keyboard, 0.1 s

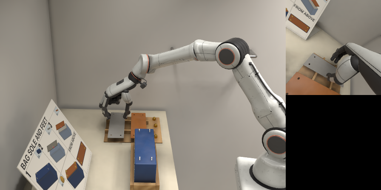R -95 785 1353, 0 100 0, -100 0 -1, 58, tips 21 27 177, 33 106 178, 9 106 178, -14 57 94, -30 55 85. Base. Camera 862, 2 45 89, 100 -4 0

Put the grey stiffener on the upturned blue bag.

> a1 f10
